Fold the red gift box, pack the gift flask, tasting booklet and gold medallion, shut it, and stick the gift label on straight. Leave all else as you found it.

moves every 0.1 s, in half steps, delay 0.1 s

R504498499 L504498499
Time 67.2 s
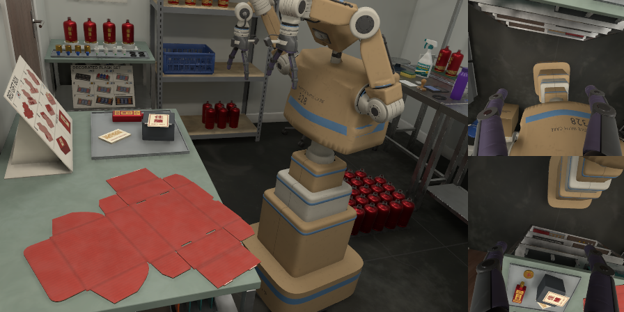C528 R516613651500600500550500413126t500426646i500574647e538546703 L552594576500600500450500587126t500575646i500426647e612543577

R504492499e491500496 L504492499e504492493
R504480501e486492497 L504480499e516474485
R504464501e493474496 L504464499e520458482
R504450499e501458494 L504452501e517452487
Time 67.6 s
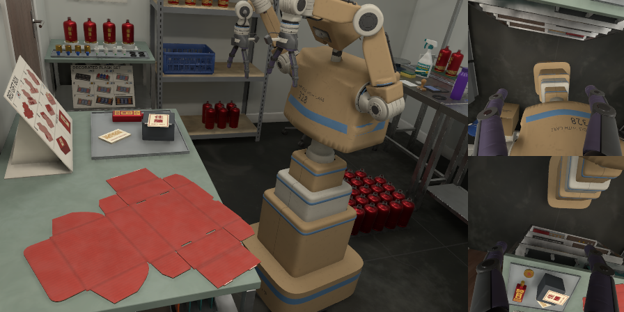C528 R517609651500600499550499413126t500426646i500574647e536544703 L552590576501600499450501587126t500575646i500426647e615538575

R502444498e506452491 L504444501e512450492
R502448498e506454493 L504448499e508452493
R502452498e503456495 L502454498e506456493
R502454498e501458496 L502456498e504456493
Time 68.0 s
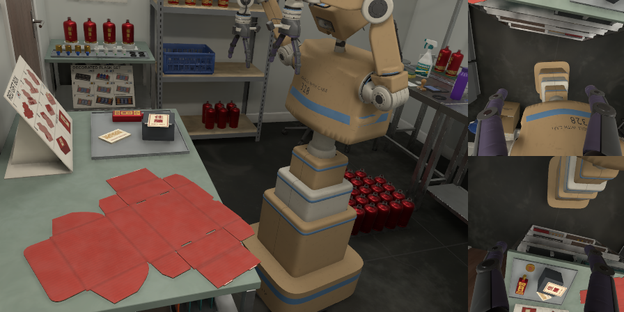C528 R517598651500600499550499413126t500426646i500574647e538533702 L552579576500600500450501587126t500575646i500426647e617527574

R502458498e498460498 L502458498e503456495
R504458499e498458498 L502456498e503456495
R504460499e498460500 L502458498e502456492
R502470498e492466500 L504470499e502458490
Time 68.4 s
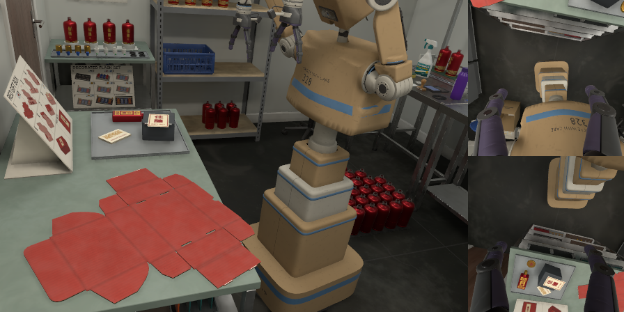C528 R517590651500600500549499413126t500426646i500574647e538525702 L552571576500600500450501587126t500575646i500426647e619518573

hold
R502494500 L502496498
hold
hold
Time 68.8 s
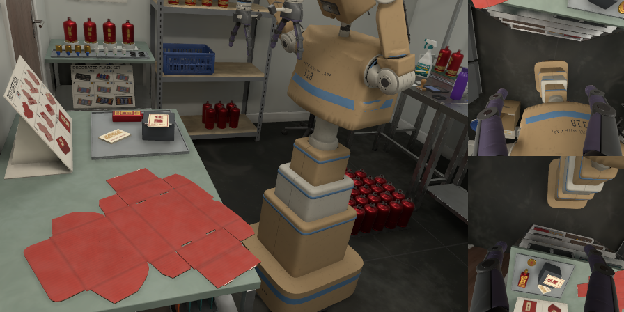C528 R516589651500600500550499413126t500426646i500574647e537522702 L552570576500600500450500587126t500575646i500426647e619515572

hold
hold
B503503499
B507509497
B512517495
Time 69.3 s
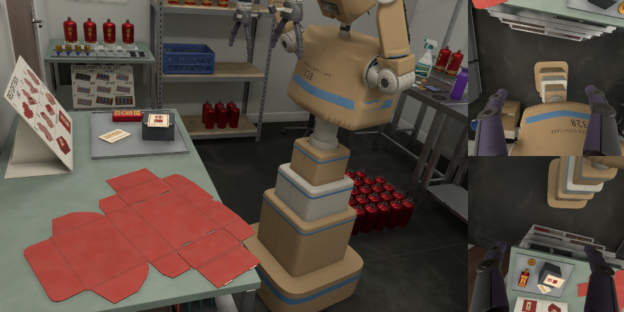C528 R516588651500600499549499413126t500426646i500574647e537522700 L551569575500600500451500587126t500575646i500426647e618515570

B517523493
B522529491
B527535489
B532541487
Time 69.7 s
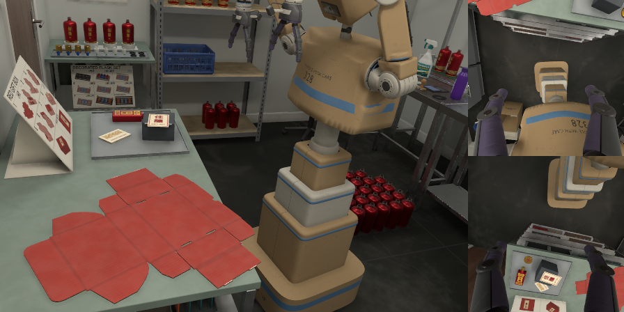C528 R515588639500600499547499412126t500426646i500574647e537522687 L548569563500600500453500588126t500575646i500426647e615515554

B534545486
B538550485
B541553484
B543556483
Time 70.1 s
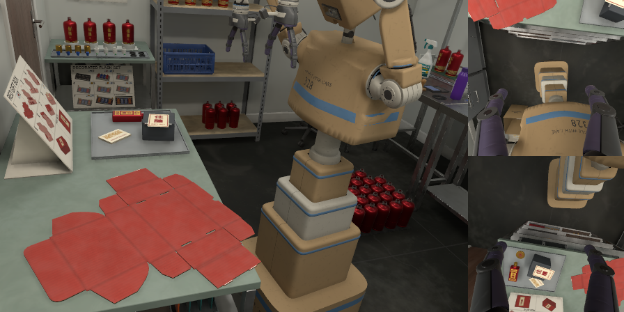C528 R512588619500600499544499410126t500426646i500574647e536522665 L542569542500600500456500590126t500575646i500426647e608515530

B544558482
B544557482
B544557483
B544557483
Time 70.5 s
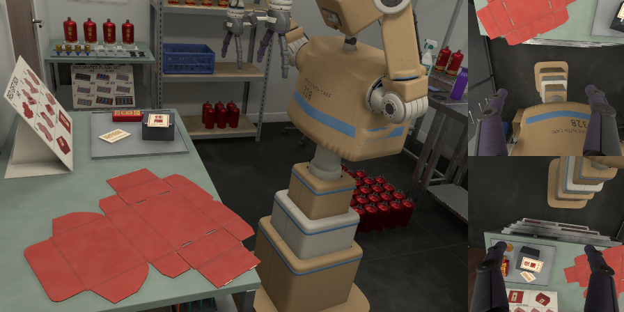C528 R507588595500600499539499408126t500426646i500574647e533522639 L533569516500600500461500592126t500575646i500426647e598515500

B541554483
B541553484
B537548486
B535545486
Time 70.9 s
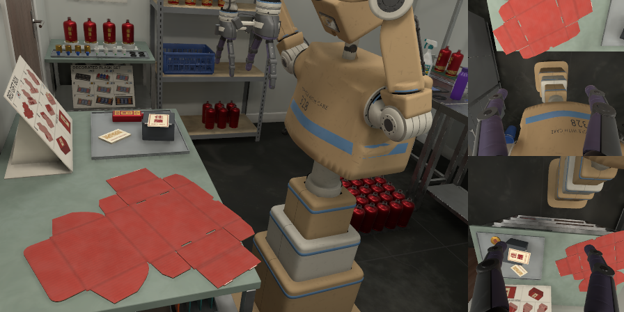C528 R501588571500600500534500406126t500426646i500574647e529522615 L523569491500600500466500594126t500575646i500426647e587515473

B530538488
B526534489
B521529491
B516522493
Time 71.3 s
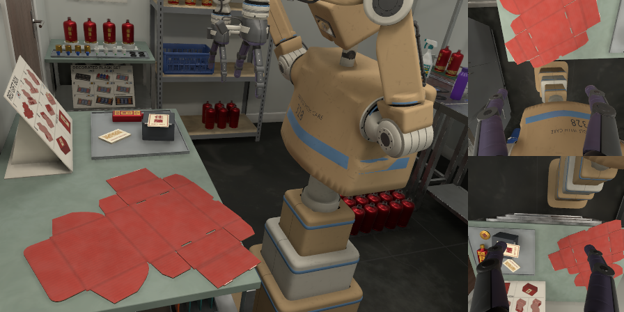C528 R496588555500600500531500405126t500426646i500574647e526522600 L515569474500600500469500595126t500575646i500426647e580515456

B512515496
B507508498
hold
hold
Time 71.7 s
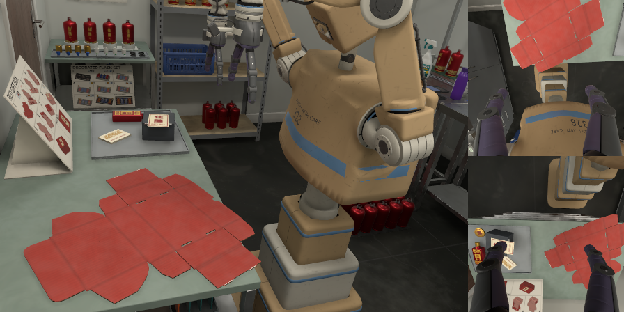C528 R494588550500600500530500405126t500426646i500574647e525522596 L512569468500600500470500595126t500575646i500426647e578515451

hold
hold
hold
R503498497
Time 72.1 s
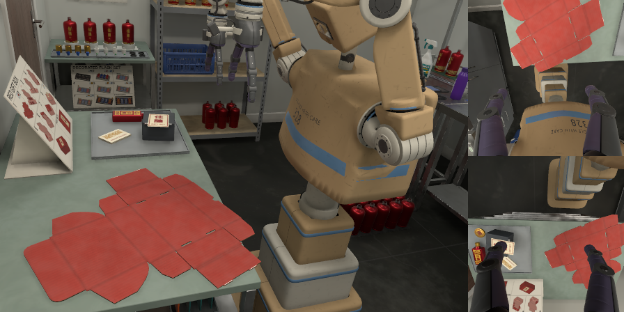C528 R494588550500600499530499405126t500426646i500574647e525522595 L512569469500600500470500595126t500575646i500426647e577515451

hold
hold
hold
hold
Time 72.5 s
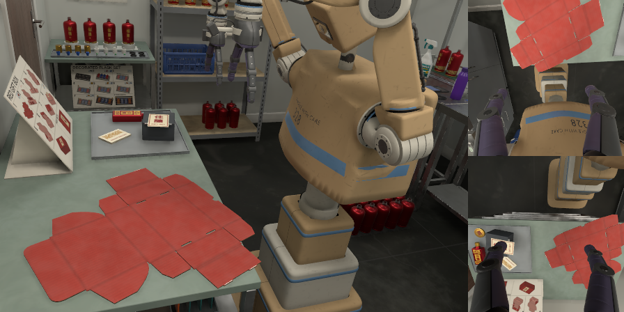C528 R494588550500600499530499405126t500426646i500574647e525522596 L512569469500600500470500595126t500575646i500426647e577515451

hold
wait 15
R479522475495494505500t500512500i500488500e487506495 L494530482502460502500t500488500i500512500
R454548451488488510500e467520493 L483564465505422505500
R442560440485486511500t500511499i500489499 L477580456505406507500t500489500i500511500e458516441
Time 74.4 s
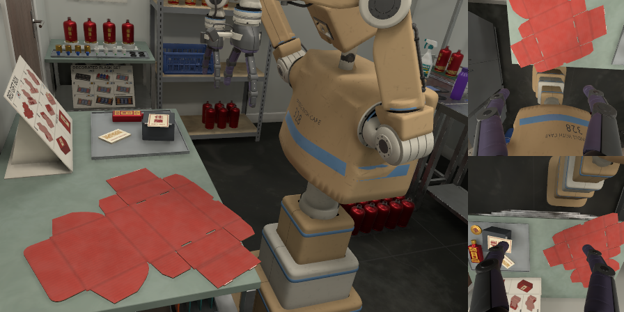C528 R489594545497600496534497406112t500435647i500564647e522524594 L510576466498600501445498583112t500565647i500436647e575515447

R444560440483488511500t500507499i500490499 L479578454505404507500t500493499i500510499e444526428
R445558443483488513500t500506500i500489500 L485574456503404507500t500494500i500511500e445532424
R445558443483486513500t500505500i500488500 L485574458503406507500t500495500i500511500
R446560441483486513500t500506500i500488498 L483576457505404507500t500494500i500512499
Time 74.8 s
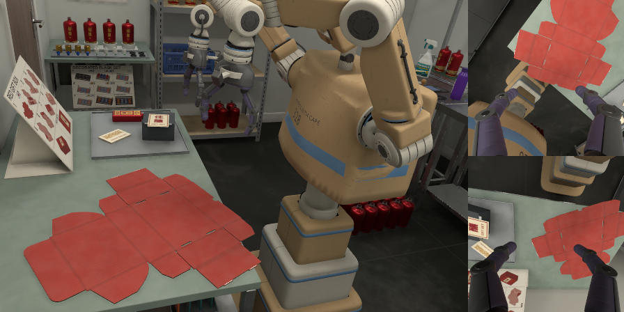C528 R476607533491598485543490410091t500444646i500551647e512531591 L505593457493600502404492528092t500557646i500448647e565521431

R444560440482486515500t500507500i500488494 L481578457509404506500t500493500i500512495
R443560442484486515500t500508500i500487488 L481576457511404507500t500492500i500512490
R443560442484488515500t500508499i500489486 L482576459511404507500t500492500i500512486
R444560440484488515500t500508496i500496493 L482578459513404507500t500492496i500504493e472552449
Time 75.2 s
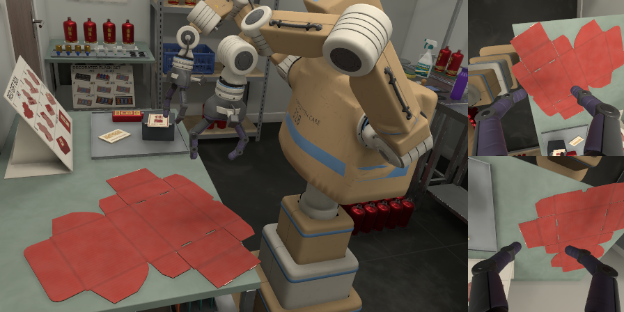C528 R463620520485595473553485416064t500453646i500534635e502541586 L500610448487599502410489458066t500547646i500465637e557532417

R443560442484488517500t500508492i500498495 L480576459513406507500t500492493i500503493e476552454
R445558443484488517500t500509490 L480574459515406507500t500492490i500501497e477554458
R445558443484488517500t500505493 L480574459517406508500
R443560442486488517500t500503495 L480576459519406508500t500497495
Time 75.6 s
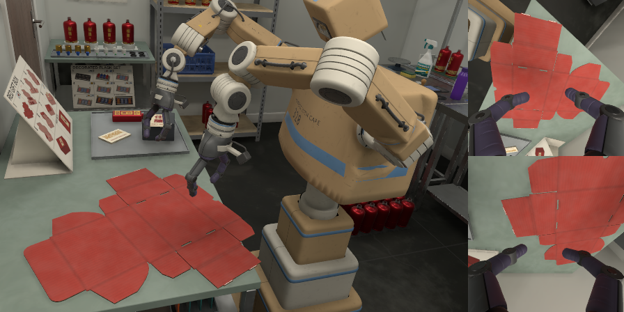C528 R451633508478590462562483423051t500464636i500532631e495552580 L495627439481598501459494409052t500537636i500468631e552543407

R441562442486488517500t500502496 L480578459521406507500t500498496
R441562442486488517500t500503496 L480578459523404507500t500497496
R443562442485488519500t500502502i500496499 L480576459523404507500t500497499i500503499
R443560442485488519500t500499501i500500501 L480576459521404507500t500497502i500507498e492564474
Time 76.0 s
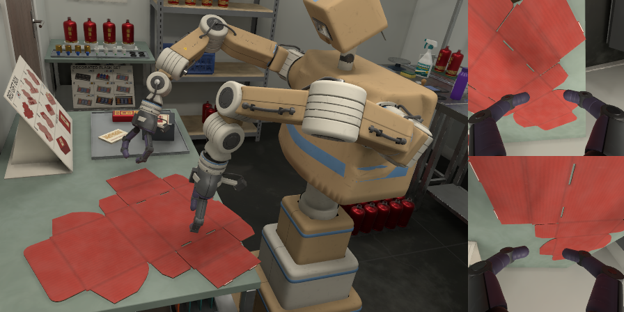C528 R438646496472583452570484431048t500467632i500531630e490566571 L490644430476597502527509404049t500534632i500468631e549558399

R448554447486490517500t500501499i500499500 L484570462519414508500t500499499i500499500e492560482
R468534468489494512500t500501497i500502500 L491542477513446507500t500500497i500498501e496538489
Rt500501497i500501500 L498514491505478503500
L502496502
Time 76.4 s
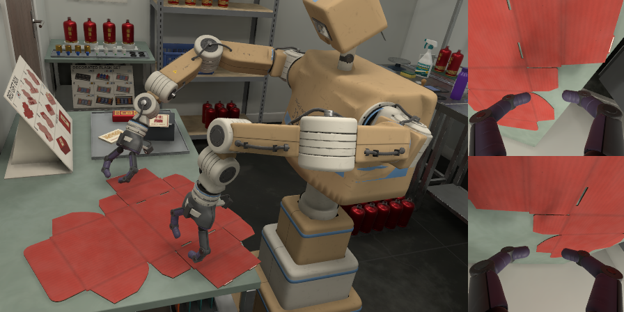C528 R430654488468578445575485435048t500467631i500532630e489577564 L487654424472596501563519425047t500533631i500469631e549566396

R503496503 Li500499500
hold
L502498500
hold
R504496501 L504494501
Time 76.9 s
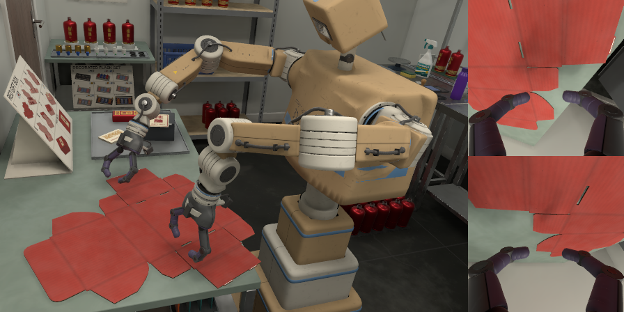C528 R430654488468577445575485435048t500467630i500532631e489577564 L487654425472596500563519424048t500533630i500468631e549566396

hold
hold
R502496502
hold
R502514500 L502516500
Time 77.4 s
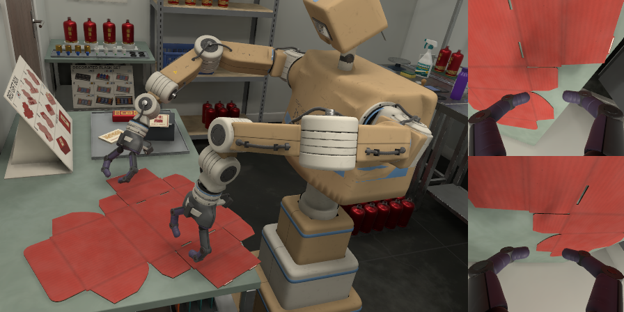C528 R430654488468577445575485435048t500467630i500532631e489577564 L487654425472596500563519424048t500533630i500468631e549566396

R502546500e499550485 L500546500
R500564498 L500564500
R500558500 L500556500
R504542501 L502542500
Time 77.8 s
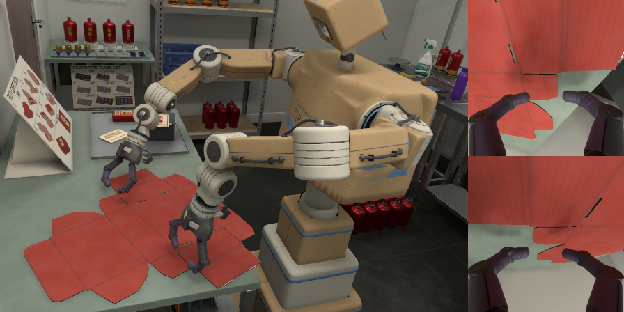C528 R429665488468577445575485435048t500467630i500532631e489586562 L487665424472596500563518424048t500533630i500468631e547573397

R506526501 L502528502
R504514501 L502516502
R504506501 L502506500
Rt500500501
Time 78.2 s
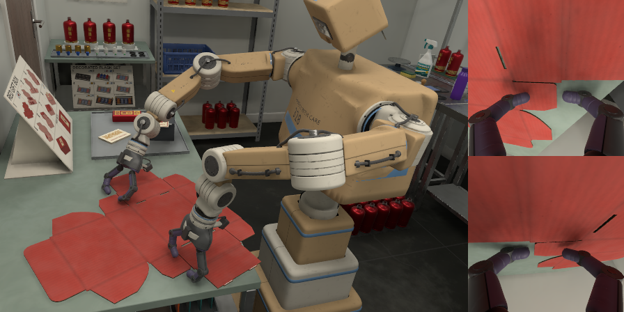C528 R429669488467577445575485435047t500468629i500532631e490589561 L487669424472596500563518424048t500532629i500468631e546576397

L502502502
hold
R514500501500500498500 L502498511
R530496503501502496500t500499502 L503494525502502500500
R541494511507506489500 L499492533502506500500t500500502
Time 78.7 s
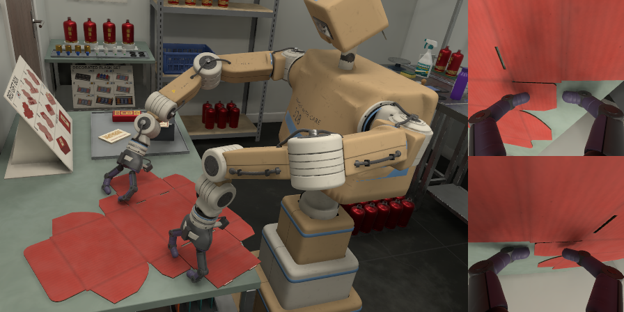C528 R430669487467577446574486435048t500467630i500532631e489588562 L487669425472596500563518424048t500533629i500468631e545576398

R537496527513512480500 L491494523500512502500
R531496534518518475500 L485494511500518502500
R529498535520520474500t500501500 L482496506500520500500
R529498535520520474500 L480496506502520500500t500498499
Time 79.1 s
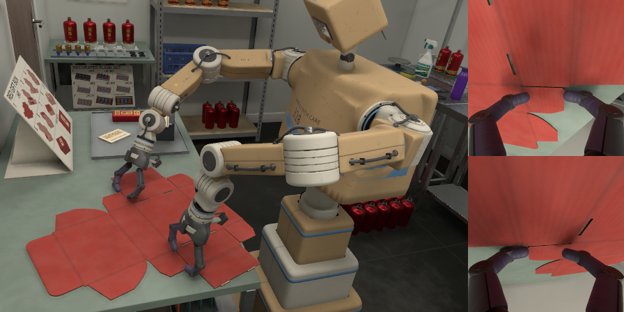C528 R437668493473586457565483426049t500466631i500532631e489583561 L485669429472596503555518418050t500535631i500468631e543575400

R531498536519520471500t500502499 L478498507502520500500t500497499
R533496536514522472500 L475498509500522502500
R535496536512524476500 L475496511500524502500
R538498539510526482500t500503500 L473496512500526500500t500496499
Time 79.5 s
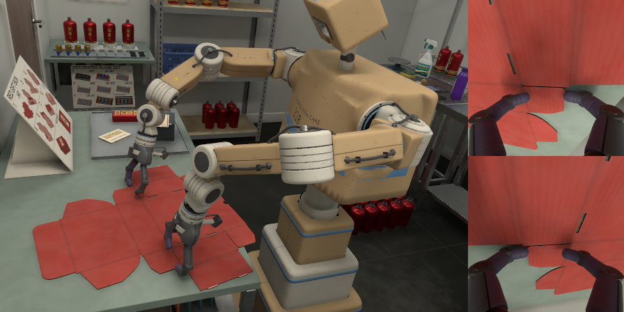C528 R443669501485594470550481415050t500465631i500532631e490580559 L480669430473596507542518411050t500534631i500468631e542576403

R543498544506528491500 L470496516500528500500
R530498539501522496500t500504500 L469496510502524502500
R499496522t500504500 L471496493t500496499
R482496508500504500500t500503501 L479498485
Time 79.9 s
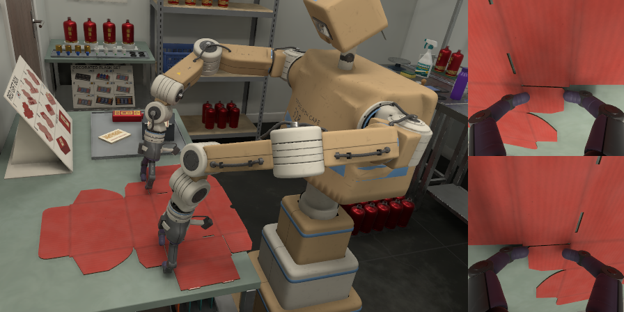C528 R449669509486596476534481408048t500467631i500532631e489579566 L473669432475596512526519405048t500533631i500468631e539577408

R487496501t500501500 L490498488
R498496502500500500500t500499499 Lt500501500
Rt500498499 Lt500502500
hold
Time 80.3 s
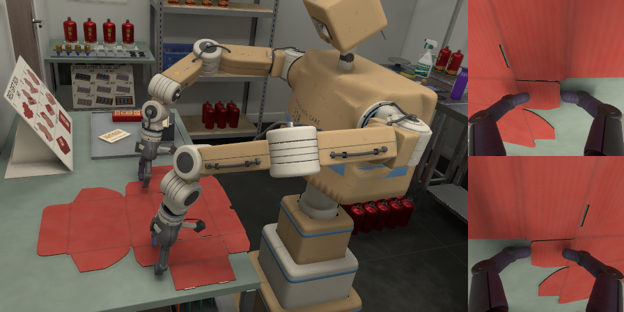C528 R446669509486596476533481407046t500469631i500532631e489579565 L471669430475596513525519405046t500531630i500468631e538578409

R504498501
R502498500
R494500501500498500500 L498500500
R488502499 L496502499500498500500
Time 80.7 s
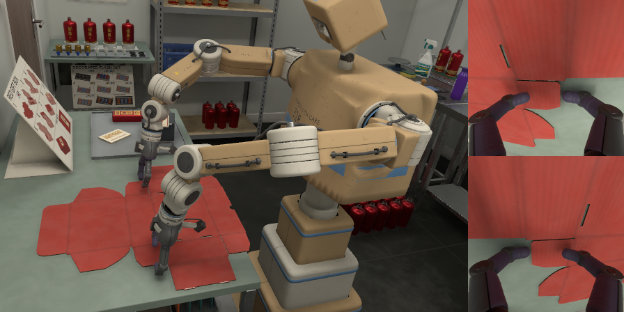C528 R445669509486596476534481408048t500468630i500532631e489580564 L470669430474596512525519405048t500532630i500468631e538578409

R493502494 L495502503
R502500490 L498500510
R507500487 L499500514
R507500487 L499500514
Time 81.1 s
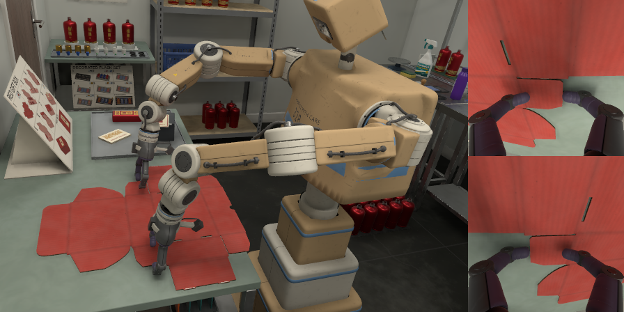C528 R444669507486596476534482408048t500467630i500532631e489580561 L469669431475596512526519405048t500533630i500468631e537579411

L500500510500500500500
Rt500502500 L500500508
R505502495498498500500t500503500 Lt500497500
Lt500496500
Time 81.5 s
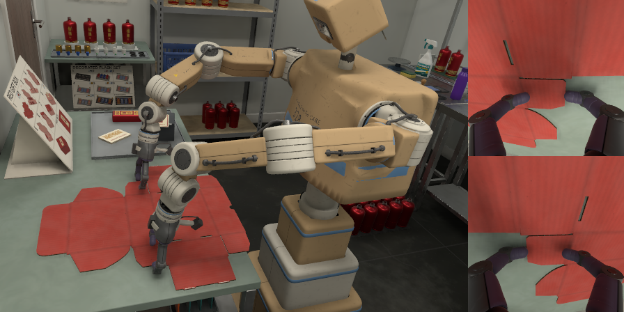C528 R444669507486596476534482408050t500465630i500532631e490581560 L469669432475596511527518405051t500536630i500468631e536579412

R505500495t500504500 Lt500495500
R505494495 L501494506
R506488493t500505500 L500488508t500495500
R506482493 L500482508t500494500
R508478493t500507499 L502476509t500493499
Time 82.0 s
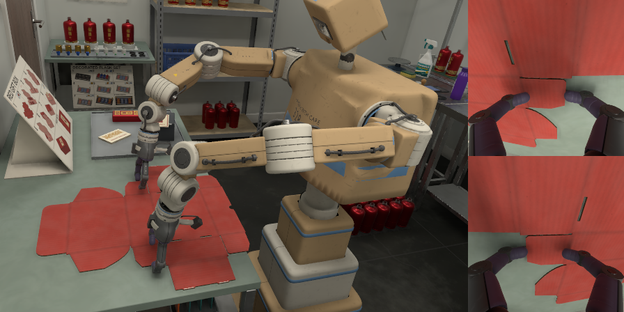C528 R444668506486596476534482408051t500464631i500532631e490580561 L469668432475596511527518405051t500536631i500468631e537578412

R510474492e502484492 L502474511t500492498
R510474490t500508499e502482490 L501474513e495484511
R511472488496498499500t500509499 L499472514504502501500t500491498
R510472484494498499500 L498472518506502501500
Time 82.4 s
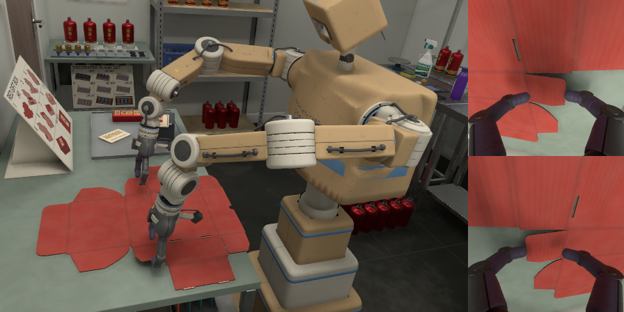C528 R445663506486596476534482408052t500463632i500532631e490575561 L468663433475596511527518405051t500536632i500468631e537574412

R511472480492498498500t500510499 L497472522507502504500
R513472476489498495500t500511499 L497472524511502505500t500491499
R514474474485496495500 L496474528515504505500t500490499
R510474482483496494500t500500499 L498476520517504506500
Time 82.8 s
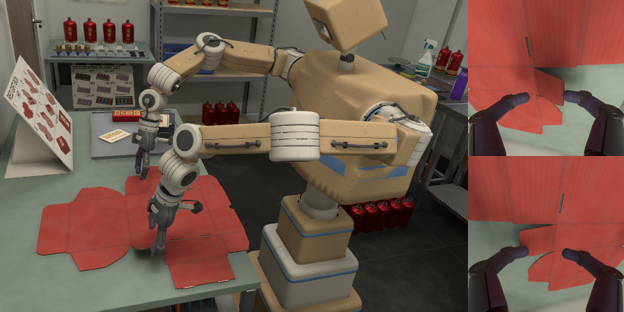C528 R446658502489595470535476410043t500472632i500532631e490574563 L467658436473595517525524406044t500528631i500468631e538572410

R513474480479496493500t500495499 L497474524521504507500t500503500
R516478475477494493500t500494499 L495476530523504507500t500506500
R518492465479492502500 L491490539518502510500
R521506460485488511500 L488504543510494512500
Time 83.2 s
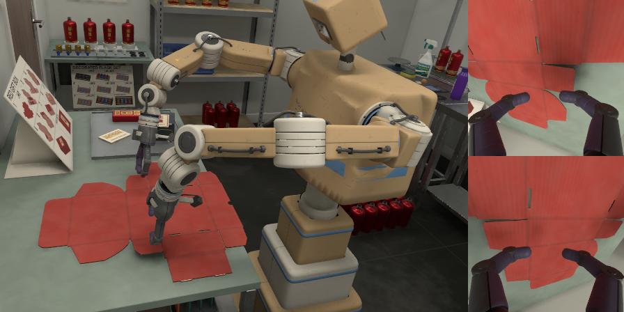C528 R448653496493590456537462415047t500468630i500532631e489575568 L466653442469590532521539410046t500530631i500468631e540574406

R522508464496482520500 L488506536507482508500
R522506474501476523500 L487500530506474499500
R522506474501470523500 L486500528512470494500
R523510472500468518500 L482504533516470491500
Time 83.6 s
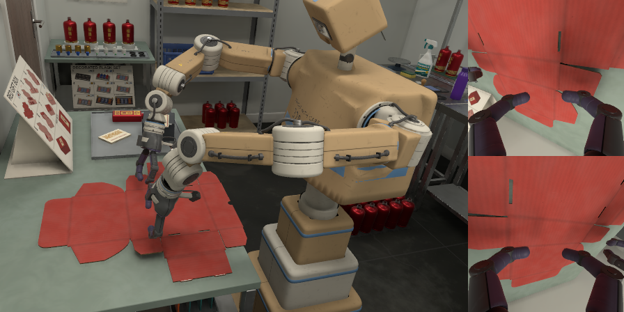C528 R452655489488587452554466423048t500468630i500532631e489576567 L462655450462587532532544416047t500532631i500468631e538577408

R526520465498468516500 L480514536518472492500
R525530461497470514500 L480526543518474492500
R520538464498480510500 L485534538512482494500
R516538473 L492536529
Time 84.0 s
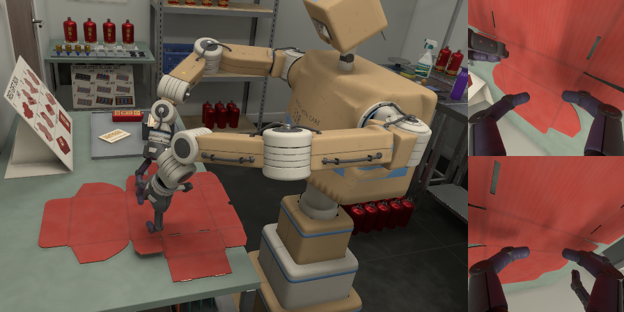C528 R456661481490585449573472438048t500468630i500532631e489580561 L458659458462586535550551430047t500532631i500468631e535584416

R509524486500498502500 L498524516502498500500
hold
hold
R503492503 L504492501
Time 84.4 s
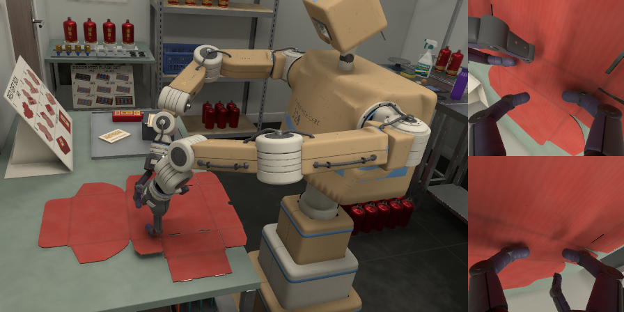C528 R458666478490585449575473440048t500468630i500532631e490583559 L457664461462585535552552432047t500532631i500468631e534586418

R504466501 L502466500
R502436500e502456500 L502436500
R502420500 L504420501e498448500
R505424505502502498500 L512422501500498498500
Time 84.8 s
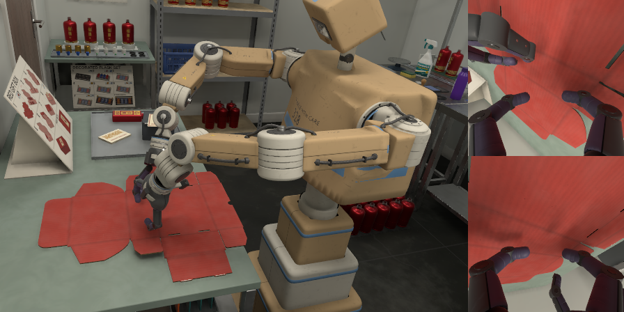C528 R458657478489585449575473440048t500468630i500532631e490575561 L456655461461585535552552432047t500532631i500468631e535579416

R516454520510512494500 L550446505506490493500
R531488538519520490500 L590476510511482488500
R537502545523526489500 L611488508514478485500
R537506547523526487500e504490493 L615490509514478485500e538502439
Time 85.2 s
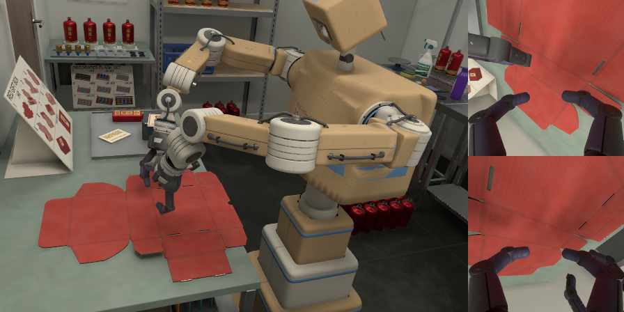C528 R462650483489590457567475430048t500467630i500532631e491568562 L469646462462585536561552440047t500532631i500468631e541576404

R535510545525526487500e507490479 L613496515512480484500e536502449
R536514539525528487500 L610502522512482484500e529506461
R539522525527526490500 L603520533511484486500
R539534511527526490500 L597536544509486488500
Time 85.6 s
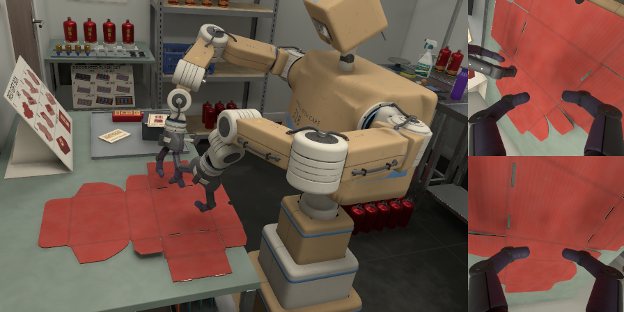C528 R469653492490596475550483415048t500467630i500532631e492567557 L492646465465586538574550454047t500532631i500468631e547577395

R539550492528524492500 L591548551507488489500
R537558480530522494500 L588552554506490491500
R530554478523516497500 L586552556506490493500e480538526
R520544484512510501500 L579546552503490495500
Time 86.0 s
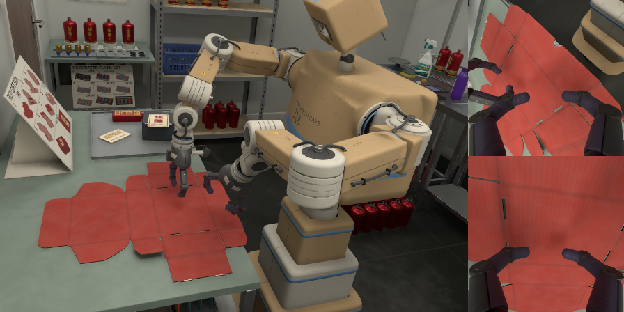C528 R477664490494600497534499406048t500467630i500532631e499574538 L511657475467586539580547464047t500532631i500468631e545585398

R511540496506506501500 L551528536501494496500
R503534503 L519508515
R501520504
Ri500501503
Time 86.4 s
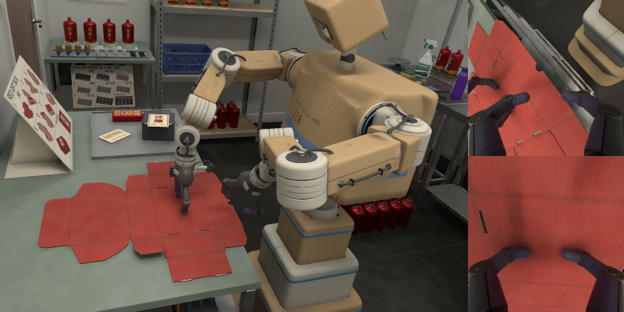C528 R478671488494600501530503405047t500467629i500531627e501579534 L520662481468586539583546467047t500532631i500468631e542588402

R501516504i500501504
Ri500502505
Rt500501503i500502506
hold
Ri500503507 L500498502
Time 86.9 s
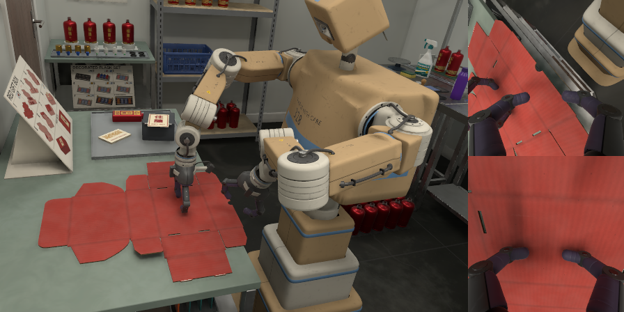C528 R478670488494600501530503405047t500467629i500531628e501579534 L519662481468586539583545467047t500532631i500468631e542588402

Rt500501503i500503507 L499498504
hold
Ri500504507
Ri500504508
Rt500502503i500505508
R499508514 L489490483496506501500
